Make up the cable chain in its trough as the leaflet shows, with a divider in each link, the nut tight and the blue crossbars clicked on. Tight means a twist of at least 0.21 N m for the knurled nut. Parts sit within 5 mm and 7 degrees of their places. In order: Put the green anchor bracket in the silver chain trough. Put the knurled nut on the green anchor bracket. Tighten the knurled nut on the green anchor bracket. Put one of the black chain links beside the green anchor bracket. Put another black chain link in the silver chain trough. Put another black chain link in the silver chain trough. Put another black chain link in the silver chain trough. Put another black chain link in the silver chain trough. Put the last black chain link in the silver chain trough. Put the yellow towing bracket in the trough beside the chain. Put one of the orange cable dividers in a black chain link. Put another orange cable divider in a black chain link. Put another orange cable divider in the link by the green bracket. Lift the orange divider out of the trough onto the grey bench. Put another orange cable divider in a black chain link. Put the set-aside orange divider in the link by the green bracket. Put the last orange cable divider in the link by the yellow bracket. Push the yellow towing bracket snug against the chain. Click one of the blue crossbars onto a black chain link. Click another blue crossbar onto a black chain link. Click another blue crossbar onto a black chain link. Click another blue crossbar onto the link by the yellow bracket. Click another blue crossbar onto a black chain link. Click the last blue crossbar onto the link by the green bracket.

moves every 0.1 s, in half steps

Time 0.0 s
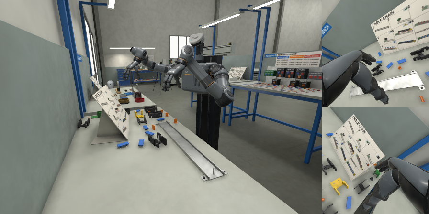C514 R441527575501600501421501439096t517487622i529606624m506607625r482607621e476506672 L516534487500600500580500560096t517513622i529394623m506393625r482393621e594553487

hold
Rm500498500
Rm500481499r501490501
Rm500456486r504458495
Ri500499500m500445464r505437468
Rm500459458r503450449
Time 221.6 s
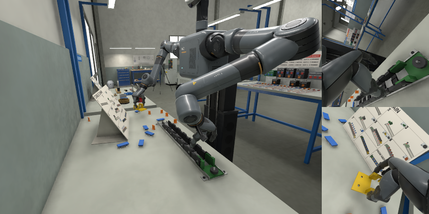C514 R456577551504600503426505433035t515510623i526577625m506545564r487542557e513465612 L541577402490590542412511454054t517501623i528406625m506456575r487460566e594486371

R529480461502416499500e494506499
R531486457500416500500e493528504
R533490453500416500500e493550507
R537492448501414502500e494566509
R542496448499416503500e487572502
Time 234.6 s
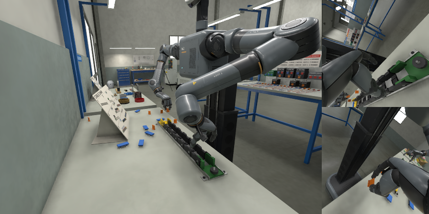C514 R510582545516598491562483423007t517530623i525563625m506544565r487541558e511473613 L541577402490590542412511454054t517501623i528406625m506456575r487460566e594486371

R522466437466562453500t501504499m500500501r500501501
R528474416468568459500t501503499i500496499m500500502r500500502
R531478397472570466500e538542513
R532482384479564473500i500497499e547560512
R530486376487554480500m500499501r500500501
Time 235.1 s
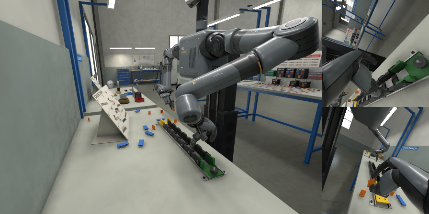C514 R518575520531581451497449414008t517530623i525563625m506545567r487541560e519483616 L541577402490590542412511454054t517501623i528406625m506456575r487460566e594486371

R524488375494544487500
R521490374502536492500
R516492371509526496500m500500501
R512492368513518498500
R507494365518508498500
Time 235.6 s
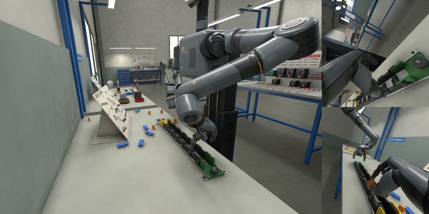C514 R524573485522581446469453417007t517530623i525563625m506544568r487541560e535514610 L541577402489590542412511454054t517501623i528406625m506456575r487460566e594486371

R505496361522498497500
R503500362525488498500
R501504366528478498500e380596352
R499510370531466496500e372566333
R498516376533458495500e366526320
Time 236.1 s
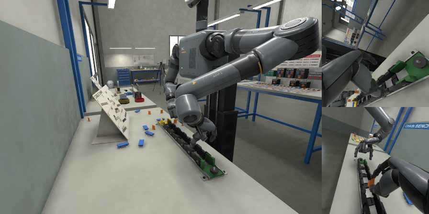C514 R525576449530591472482477404007t517530623i525563625m506544569r487541560e510543574 L541577402490590542412511454054t517501623i528406625m506456575r487460566e594486371

R499530402528460495500e385492348
R498544433519468497500e423478390
R498550468511482498500e465488441
R499548491
R500530500
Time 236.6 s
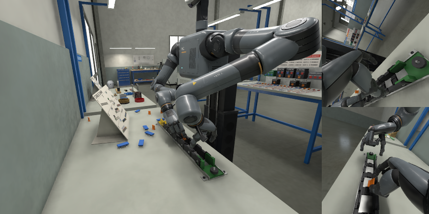C514 R524587435537593496505493400007t517530623i525563625m506544569r487541560e493541549 L541578402490590542412511454054t517501623i528406625m506456575r487460566e594486371

hold
hold
hold
hold
R500500500500498500500
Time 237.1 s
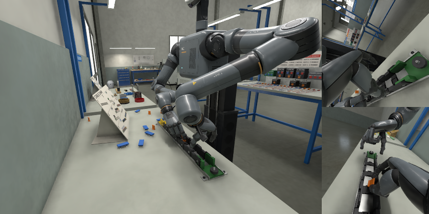C514 R524589435537593495505493400007t517530623i525563625m506544569r487541560e493541549 L541577402490590542412511454054t517501623i528406625m506456575r487460566e594486371

R503502501497492499500
R506502501496488498500
R503506501498490497500
R500508500499496498500
R500506500
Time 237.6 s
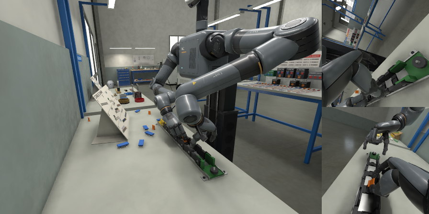C514 R524591435539592496511491401007t517530623i525563625m506544569r487541560e490539548 L541577402490590542412511454054t517501623i528406625m506456575r487460566e594486371

R501506502
R501506502
R500504500
R499504498
hold
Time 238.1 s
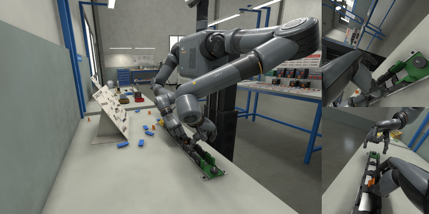C514 R524592435539592496511491401007t517530623i525563625m506544569r487541560e491539548 L541577402490590542412511454054t517501623i528406625m506456575r487460566e594486371

R500502500
R500502500
R500504500
R500504500
R500500500
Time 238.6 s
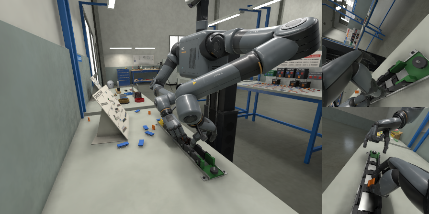C514 R524593435539592496511491401007t517530623i525563625m506544569r487541560e491540548 L541577402490590542412511454054t517501623i528406625m506456575r487460566e594486371

hold
hold
hold
hold
hold
hold
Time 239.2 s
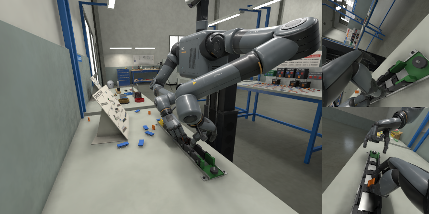C514 R524593435539592496511491401007t517530623i525563625m506544569r487541560e491540548 L541577402490590542412511454054t517501623i528406625m506456575r487460566e594486371

R497500502499500503500
R493500504498500504500
R497498507495502513500
R501498509492506524500
R507498510490508531500
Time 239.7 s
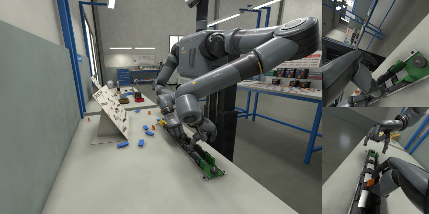C514 R523593436529595492510488401007t517530623i525563625m506544569r487541560e494541551 L541577402490590542412511454054t517501623i528406625m506456575r487460566e594486371

R510498510486508536500
R510500510486508536500
R508502509488508535500
R508502509490506531500
R507502510492506527500
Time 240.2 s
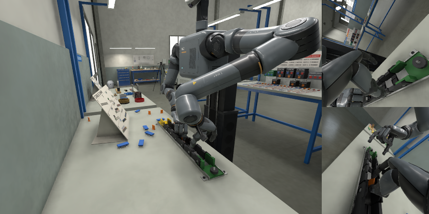C514 R525593438494597479510479403007t517530623i525564625m506544569r487541560e510548559 L541577402490590542412511454054t517501623i528406625m506456575r487460566e594486371

R506502505503504522500
R508502497517502515500
R505504489525500512500
R505506487526500509500
R503504493516500506500
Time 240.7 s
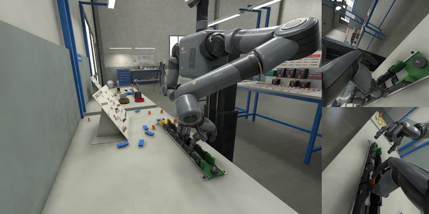C514 R526593437481598495511497401007t517530623i525564625m506544569r487541560e514550551 L541577402490590542412511454054t517501623i528406625m506456575r487460566e594486371

R502500499t500503500r500500501
hold
hold
hold
hold
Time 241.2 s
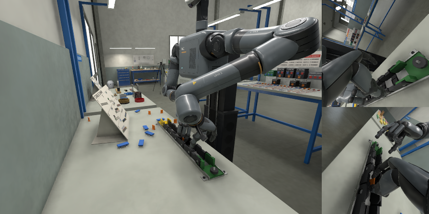C514 R526593437480598495511498401007t517530624i525564625m506544569r487541561e513550549 L541577402490590542412511454054t517501623i528406625m506456575r487460566e594486371

hold
R499502498
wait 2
Rt500503499i500498499
Rt500501500i500499500
Rt500499500i500501500
Ri500501500
Rt500498500i500502500
Rt500497500i500503500
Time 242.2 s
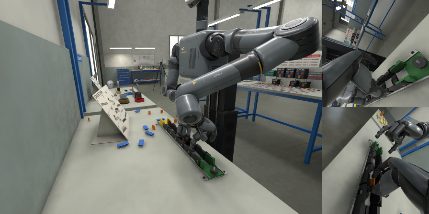C514 R526594437480598495511498401009t516529624i525565624m506544569r487541561e513550549 L541577402490590542412511454054t517501623i528406625m506456575r487460566e594486371

Rt500494500i500505500m500500501
Ri500503500m500500503r500499503
Ri500502500m500500504r500499504
Rt501499500m500500504r500499504
Rm500500503
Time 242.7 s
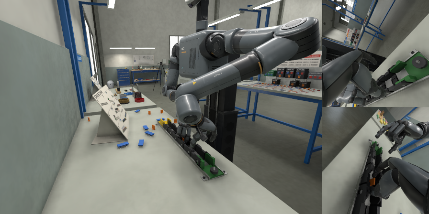C514 R526594437480598495511498401017t516523624i526569625m506544572r487540565e513550549 L541577402490590542412511454054t517501623i528406625m506456575r487460566e594486371

hold
Rm500500501r500500501
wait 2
R498498501t500495500i501506500 L497492499500498500500
L488482496500494500500
R500496500 L460468484496478498500
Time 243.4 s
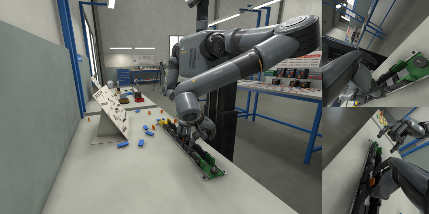C514 R526593437480598495511498401024t517519624i526575625m506544575r487540567e513550549 L538575401488590541414511450054t517501623i528406625m506456575r487460566e594484371

R501494502t500498500 L431458469493460497500
R500480500 L411456461493450497500
R498464501 L401460458493446497500
R491446511501498497500e478492503 L400464456494444495500
R480436528502496496500 L400466456494444495500
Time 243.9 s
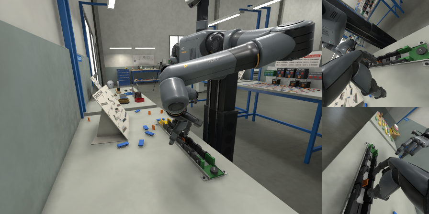C514 R525584439482598495512498401025t517518624i526576625m506544575r487540567e511549549 L513564389476594525448509415054t517501623i528406625m506456575r487460566e589487369

R458446552503490493500 L401470461494446495500
R438462576504482492500 L408474464496448493500e465518495
R428476590504478492500 L435484476498464497500
R425488592505478489500 L471496489497484499500
R425496592507478488500 L492502496
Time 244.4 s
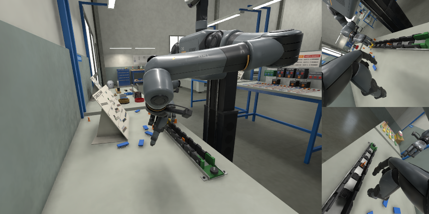C514 R507575461491600496529499404025t517518624i526576625m506544575r487540567e496537570 L495559382474596514479508403054t517501623i528406625m506456575r487460566e582491368

R426502591508478490500
R424508590509478492500
R425516589509480492500
R433530579506482491500
R443540565504484492500
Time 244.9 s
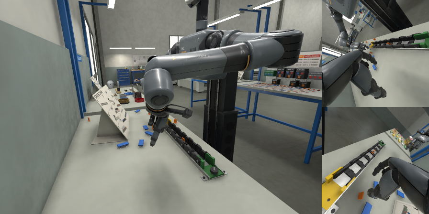C514 R489580484500600501546501411025t517518624i526576625m506544575r487540567e486514589 L495559382474596513478508403054t517501623i528406625m506456575r487460566e582492368

R464536539
R486526515503498498500
R498514504
hold
hold
hold
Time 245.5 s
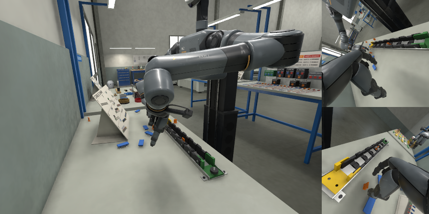C514 R486584488501600503548502412025t517518624i526576625m506544575r487540567e485511590 L495559382474595513478508403054t517501623i528406625m506456575r487460566e582492368

R500520500501498502500t500504500i500496500
R499538498501496502500
R499542498t500502500i500500501
R499536498t500509499i499493499m500500499r500500499
R498524501t500501500i500498500m500500501r500501500
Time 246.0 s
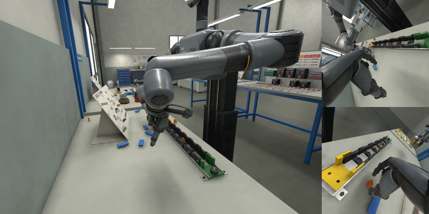C514 R485593488501600503550502413019t517522624i526572625m506544574r487540567e486515587 L495559382474595513478508403054t517501623i528406625m506456575r487460566e582492368

R500512500t500507499i499492499m500500499r500500499
Rt500496500i500502500m500500501r500500501
R500500500
hold
hold
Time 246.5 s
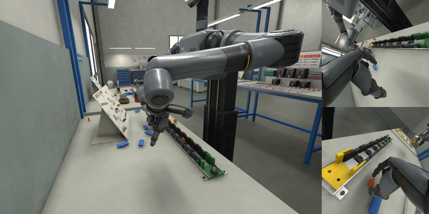C514 R485595488501600503550502413019t517521623i526571624m506544575r487540567e486516587 L495559382474595513478508403054t517501623i528406625m506456575r487460566e582492368

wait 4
R501498502
hold
R500500500
hold
Rt500505500i500497500
hold
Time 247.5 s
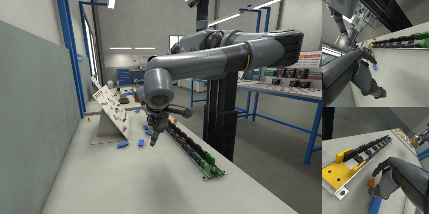C514 R485594488501600503550502413017t517524623i526569624m506544575r487540567e486516587 L495559382474595513478508403054t517501623i528406625m506456575r487460566e582492368

Ri500497500
Rt500504500i500497500
hold
Rt500503500i500497500
Rt500503500i500497500
Rt500503500i500497500
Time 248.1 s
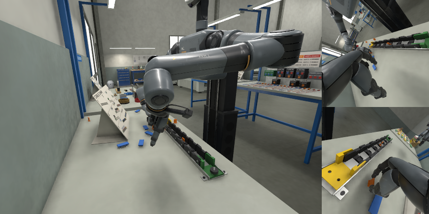C514 R485594488501600503550502413009t517529623i525565624m506544575r487540567e486516587 L495559382474595513478508403054t517501623i528406625m506456575r487460566e582492368

Rt500501500i500499500
Rt500502499i500498499m500500499r500500499
Rt501506498i500494498m500500497r500500497
Rt501509497i499491497
Rm500500497r500500497
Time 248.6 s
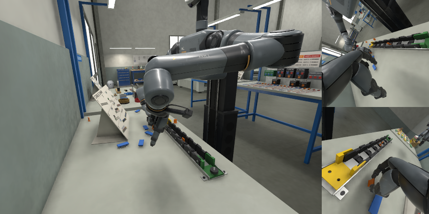C514 R485594488501600503550502413006t517531623i525564624m506544573r487540565e486516587 L495559382474595513478508403054t517501623i528406625m506456575r487460566e582492368

Rt501508498m500500497r500500497
Rm500500497r500500497
Rm500500497r500500497
Rm500500497r500500497
hold
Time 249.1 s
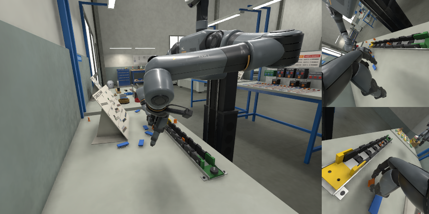C514 R485594488501600503550502413006t516531623i525563624m506544568r487540560e486516587 L495559382474595513478508403054t517501623i528406625m506456575r487460566e582492368

Rm500500497r500501497
R500490500t502506499i500494499m500500497
R502470499t502504499i500495499
R510448486501502497500i500496499m500501499r500501499
R524432464501506494500t501503500r500501500
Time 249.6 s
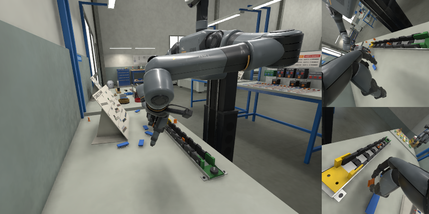C514 R486588487501600503549502413007t517531623i525564624m506544564r487542557e485514588 L495559382474596513478508403054t517501623i528406625m506456575r487460566e582492368

R541434439502512492500t501503500i500497499m500500501r500500501
R557450413503516486500t501503500m500500502r500500502
R564466399503520483500
R566478395502520482500t501503499m500500502r500500502
R569486395500520483500i500498499
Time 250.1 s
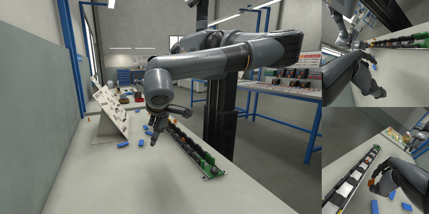C514 R501576463514599505535500406008t517530623i525564624m506544566r487542559e482525571 L495559382474596513478508403054t517501623i528406625m506456575r487460566e582492368

R569492395499522484500
R569496395498522482500i500498500m500500501r500499501
R569502398498520482500
R569508398496520483500t500502500i500497500
R567514396496522483500
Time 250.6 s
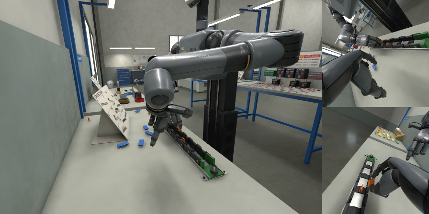C514 R521576434530595501516496401008t517530623i525564625m506544568r487541561e490539545 L495559382474596513478508403054t517501623i528406625m506456575r487460566e582492368

R556526411495518486500
R541544439496512491500t501503499i500496499m500500501
R522554465498508497500
R508556487
R500542500
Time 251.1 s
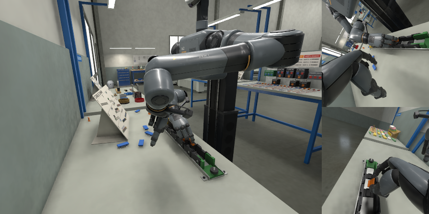C514 R531586418537593496505494400008t517530623i525564625m506544569r487541561e500544532 L495559382474595513478508403054t517501623i528406625m506456575r487460566e582492368

R497520502
hold
hold
hold
R501500502498496497500
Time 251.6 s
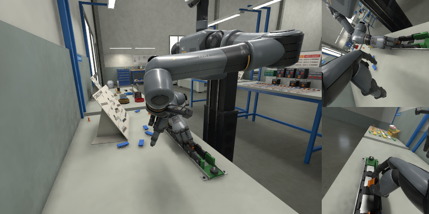C514 R530590418537593495505493400008t517530623i525564625m506544569r487541561e501544533 L495559382474595513478508403054t517501623i528406625m506456575r487460566e582492368

R499502503496492493500
R497506502495492496500
R497508502
R499508503
R500506500
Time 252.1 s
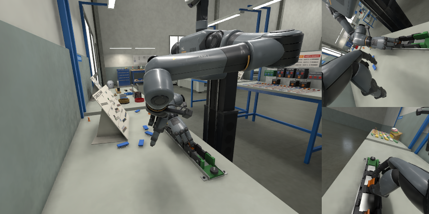C514 R530591419539592494509490401008t517530623i525564625m506544569r487541561e499544533 L495559382474595513478508403054t517501623i528406625m506456575r487460566e582492368

R502504499
R502504499
R500504500
R500504500
hold
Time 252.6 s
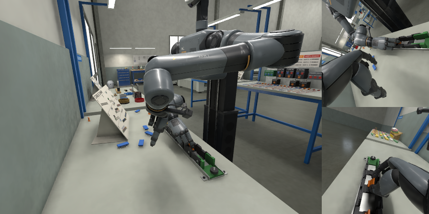C514 R530592419539592494509490401008t517530623i525564625m506544569r487541561e499544533 L495559382474595513478508403054t517501623i528406625m506456575r487460566e582492368

R501504502
hold
R498504501
R500500500
hold
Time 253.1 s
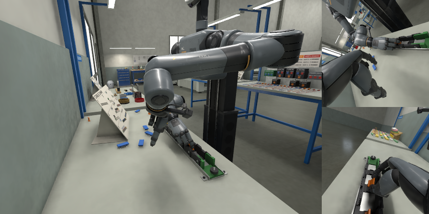C514 R530593419539592494509490401007t517530623i525563625m506544569r487541561e500544533 L495559382474595513478508403054t517501623i528406625m506456575r487460566e582492368

hold
hold
hold
Rt499503500
R497498499499498498500
